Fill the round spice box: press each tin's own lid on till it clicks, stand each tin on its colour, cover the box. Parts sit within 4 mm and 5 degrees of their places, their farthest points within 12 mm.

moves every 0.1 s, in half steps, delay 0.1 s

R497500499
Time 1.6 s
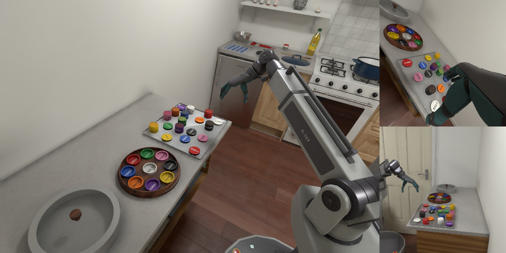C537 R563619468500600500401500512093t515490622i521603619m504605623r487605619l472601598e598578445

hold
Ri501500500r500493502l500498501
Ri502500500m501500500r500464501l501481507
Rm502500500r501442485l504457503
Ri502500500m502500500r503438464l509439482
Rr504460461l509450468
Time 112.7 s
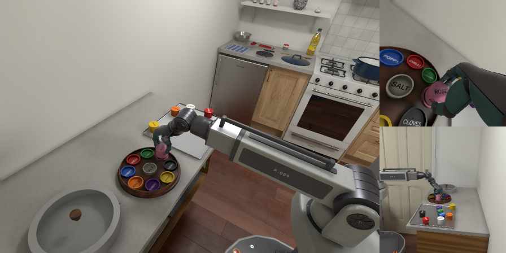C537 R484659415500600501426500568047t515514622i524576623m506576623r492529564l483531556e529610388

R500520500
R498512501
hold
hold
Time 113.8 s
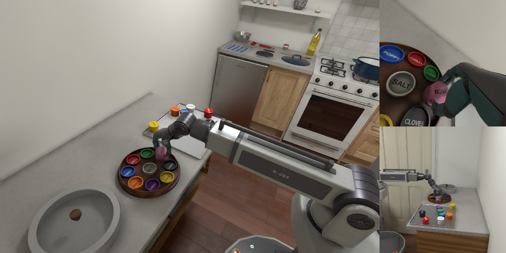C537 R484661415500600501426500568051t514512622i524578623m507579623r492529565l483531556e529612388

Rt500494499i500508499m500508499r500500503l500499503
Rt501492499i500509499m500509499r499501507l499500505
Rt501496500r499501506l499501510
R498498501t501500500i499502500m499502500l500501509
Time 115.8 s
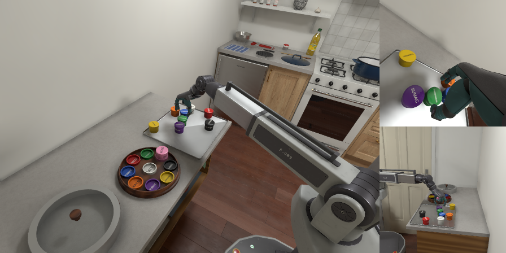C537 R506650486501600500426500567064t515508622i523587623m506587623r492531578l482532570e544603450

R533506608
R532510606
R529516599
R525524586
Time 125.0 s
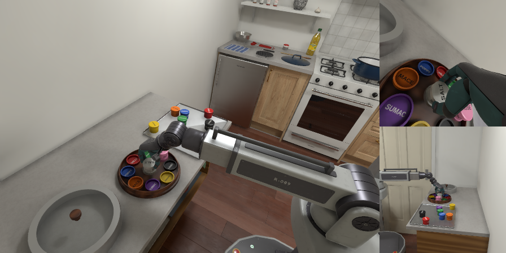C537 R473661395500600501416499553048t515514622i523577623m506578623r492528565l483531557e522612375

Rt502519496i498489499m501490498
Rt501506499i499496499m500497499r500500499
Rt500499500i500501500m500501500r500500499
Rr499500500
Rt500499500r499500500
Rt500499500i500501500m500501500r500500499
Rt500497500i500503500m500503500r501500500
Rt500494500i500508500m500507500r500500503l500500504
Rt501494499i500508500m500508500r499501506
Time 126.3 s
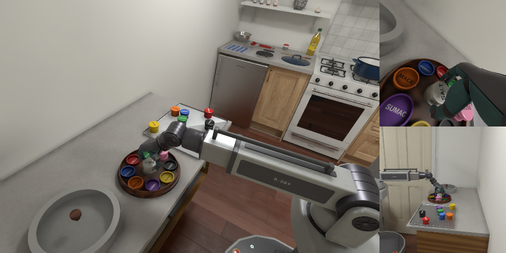C537 R473661395500600501415499553064t515507622i524587623m506587623r492529572l482531565e522613375

R501484506r500501503
R504466514r500501503l500501502
R513458538r499501503l500501502
R524460564
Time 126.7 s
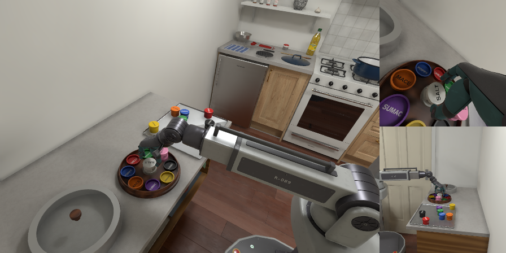C537 R474656399500600501415499553064t515508622i524587623m506587623r492531577l482531568e523608378

R533470588l500501502
R536480600l500501502
R538490604
R538494604
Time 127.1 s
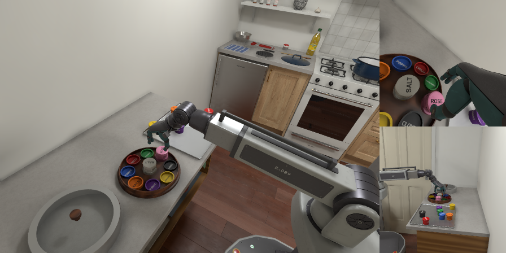C537 R482651418500600501415500553064t515508622i524587623m506587623r491531579l482532570e529604394

R539496606
R539498606
R539502606
R538504604
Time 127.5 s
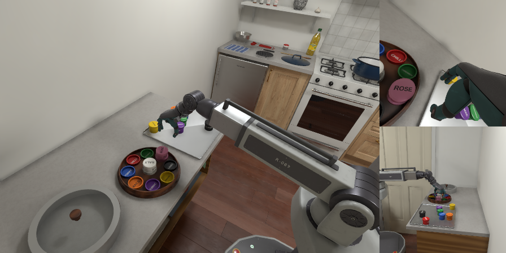C537 R490650440500600500415500553064t515508622i524587623m506587623r491531579l482532570e535603413

R538508604
R539512601
R535518592
R528524578
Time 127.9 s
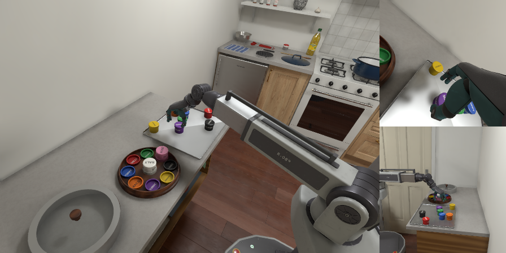C537 R498653461500600500415500553064t515508622i524587623m506587623r491531579l482532570e541605431

R518526551
R509524524
R501516506
R498508501
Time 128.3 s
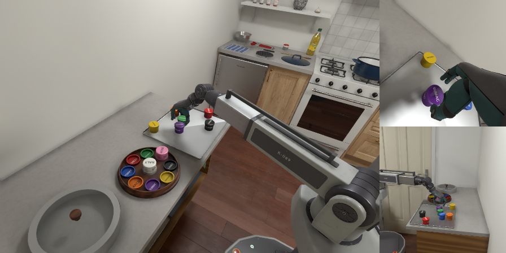C537 R501657468500600500415500553064t515508622i524587623m506587623r491531579l482532570e543609438

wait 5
R499500498
hold
hold
R497500499
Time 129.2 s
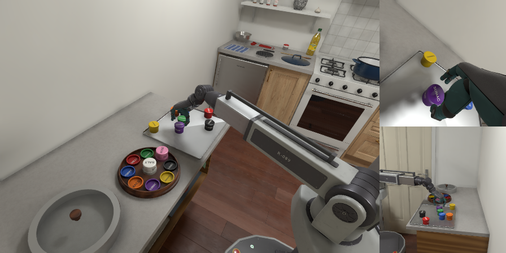C537 R501658468500600501415500553064t515508622i524587623m506587623r491531579l482532570e543609437

hold
R497504499
R498514501
R500526500
R500528500
R500522500
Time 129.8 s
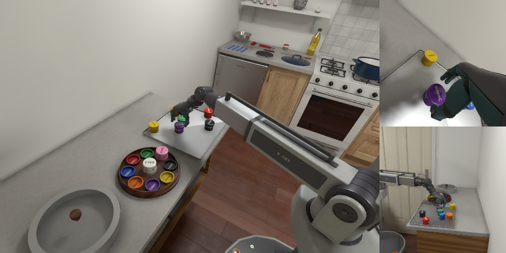C537 R501661468500600501415500553064t515508622i524587623m506587623r491531579l482532570e543613437

R498512501
hold
hold
hold
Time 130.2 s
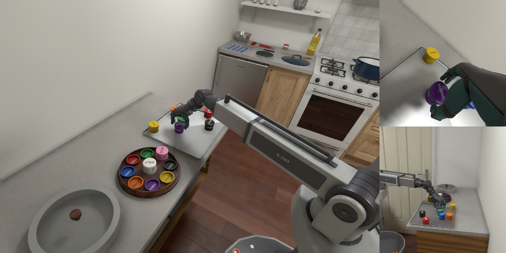C537 R501663468500600501415500553064t515508622i524587623m506587623r491531579l482532570e543614437

Rt500502500i500496500m500497500
Rt500504500i500494500m500495500
hold
Rt500504500i500495500m501495500
R499500498i500494500m501495500
Rm500495500
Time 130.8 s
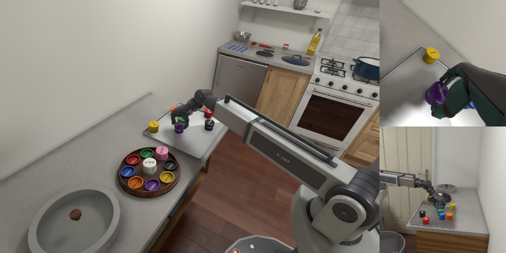C537 R501663468500600501415500553054t515512622i524580623m506581623r491531579l482532570e543614437

Rt500503500i500498500m500495500
Rt500499500i500501500m500495500
Rt500508499i499496500m500496499r500500498l501500500
Rt501518497i499490499m500492498r501499496l501499497
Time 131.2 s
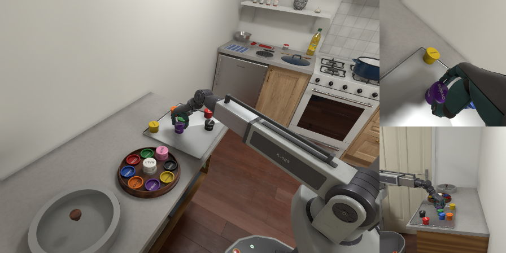C537 R501663468500600501415500553051t515512622i524578623m507577623r491531579l482532570e543614437

Rt501526495i499487499m499489497l502499496
Rm499488497r500499496
Rt502526494i499486498m499486496r500499496l502500496
Rr500499496l501499496
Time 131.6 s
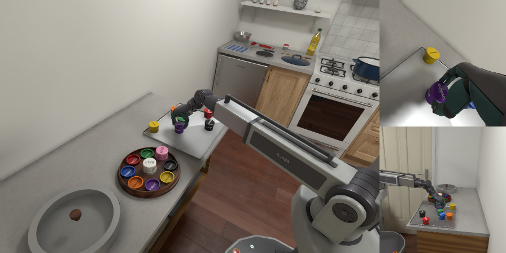C537 R501663468500600501415500553047t515515622i524576623m506577623r492530575l483531566e543614437

R497488499r500499496l501499496
R496470497m500487497r500499496l501499496
R494450483r500499496
R491436462i498487498r500499496l500500498
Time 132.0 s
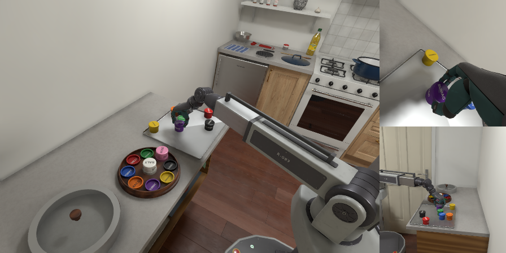C537 R500658467500600501415500553047t515514622i524576623m506577623r492529570l484530560e543610436

R484434437r500499496l500500498
R478446415
R475464401r500500496l500501499
R475476395
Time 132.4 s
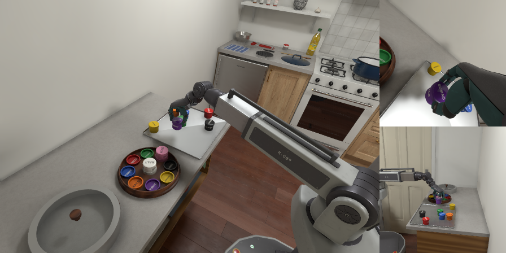C537 R497646451500600501416499554047t515514622i524576623m506577623r492528567l483530558e540600422

R474488393
R473494391r500500497l500501499
R473498391
R473500391
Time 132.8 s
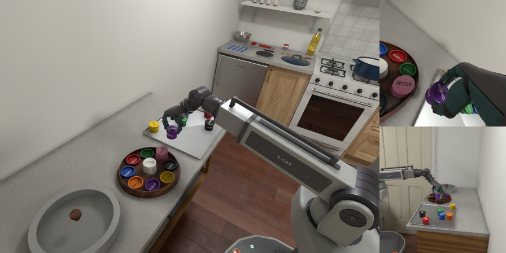C537 R492645428500600501416499554047t515514622i524576623m506577623r492528564l483531556e538599402

R473500391
R473500391
R474502393
R474504393
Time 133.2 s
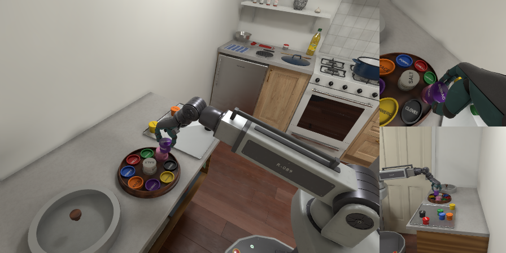C537 R486645405500600501416499554047t515514622i524576623m506577623r492528564l483531556e534599382

R474506393
R472512394
R475520401
R479530413
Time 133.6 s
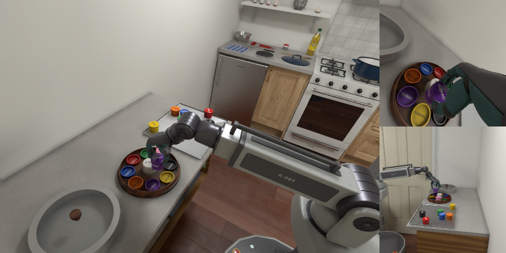C537 R481647383500600501416499554047t515514622i524576623m506577623r492528564l483531556e531601364

R484534439
R490532469
R497522493
R498512501
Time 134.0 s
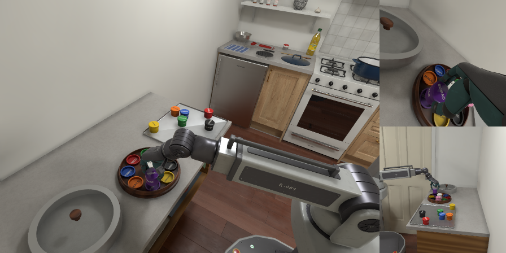C537 R479653374500600501416499554047t515514622i524576623m506577623r492528564l483531556e529606358

R501506502497500499500
hold
hold
Rt501526493
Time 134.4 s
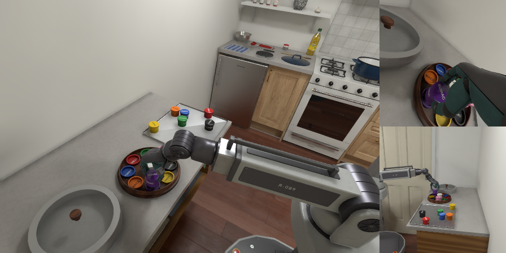C537 R480654374500600500416500554047t515514622i524576623m506577623r492528564l483531556e529607358

R498500501
hold
hold
R499500503
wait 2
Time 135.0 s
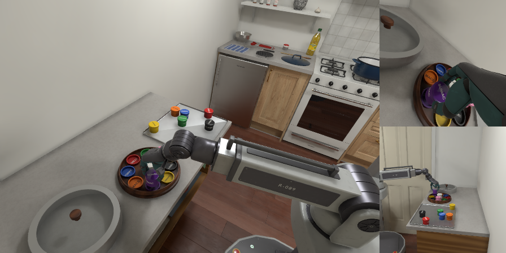C537 R479654375500600500416500554047t515515622i524576623m506577623r492528564l483531556e529607358

hold
R498510501
R498518501
R498522501
R498522501
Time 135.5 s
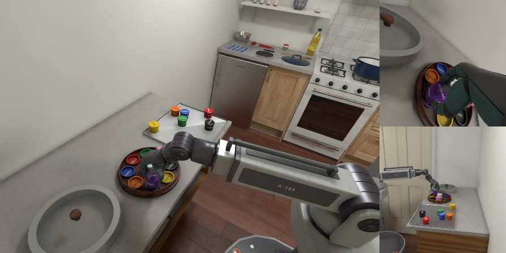C537 R479657375500600500416500554047t515515622i524576623m506577623r492528564l483531556e529609358

R498524501
R500522500
hold
R499504503
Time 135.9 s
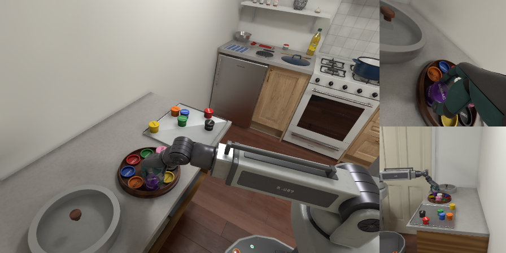C537 R479661374500600500416500554047t515515622i524576623m506577623r492528564l483531556e529612358

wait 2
Rt501519496i499489499m500490498
Rt500507499i500496500m500496499
Rt500499500i500501500m500501500r500500501
Rr500500501
Rt500499500i500501500m500501500r500500499
Ri500501500m500501500r500500499
Rt500497500i500503500m500503500r499500500
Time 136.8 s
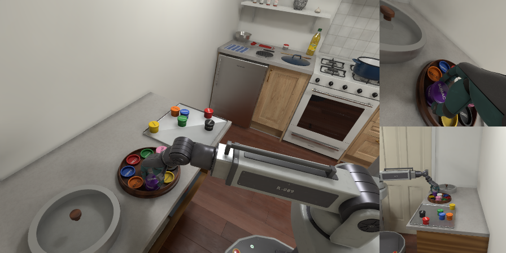C537 R479661375500600500416500554051t515513622i524579623m506579623r492528564l483531556e529613358

Rt500494499i500507500m500507500r500500503l500499504
Rt500493499i500508500m500507500r500501506l500500508
Rt500497500l500499508
R498496501r499502508l500501508
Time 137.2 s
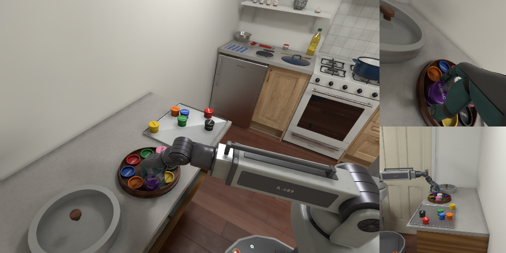C537 R479661375500600500416500554065t515506622i524586623m506586623r492529570l482531562e529613358

R501480506t500502500r499502506
R502464519r499502506l500502504
R510466550l500501502
R518482580l500501502
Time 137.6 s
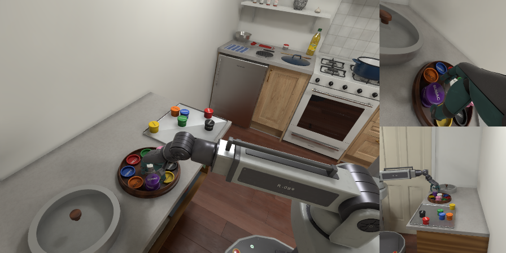C537 R480656379500600500415500553064t515508622i524587623m506587623r491531577l482532568e530608362

R522492602l500501502
R523498611l500500503
R525500614l500500502
R526502616
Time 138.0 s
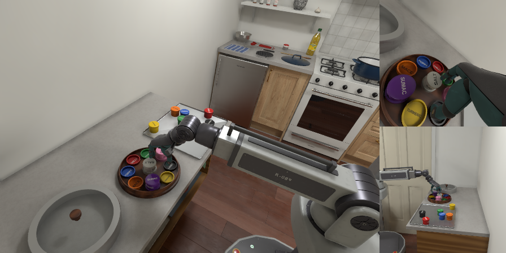C537 R485655401500600500415500553064t515508622i524587623m506587623r491532578l482532570e534607380

R524502617
R524500617
R525500614
R525500614
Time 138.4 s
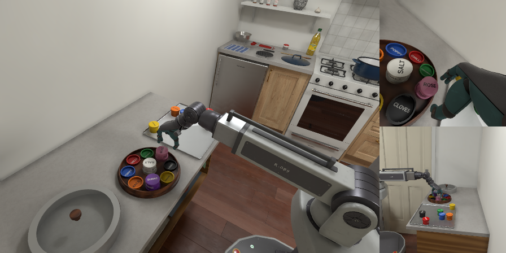C537 R491655426500600500415501553064t515508622i524587623m506587623r491532578l482532570e537607400

R525500614
R525500614
R525500614
R525500614
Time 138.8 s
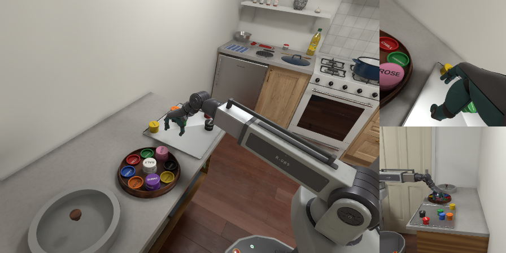C537 R496655450500600499415501553064t515508622i524587623m506587623r491532578l482532570e540607421

R525502614
R524504612
R522506607
R521508596
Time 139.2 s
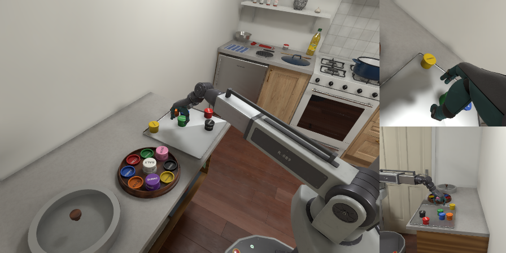C537 R502656473500600499415501553064t515508622i524587623m506587623r491532578l482532570e543607443

R515510570
R509510542
R501508517
R500506504
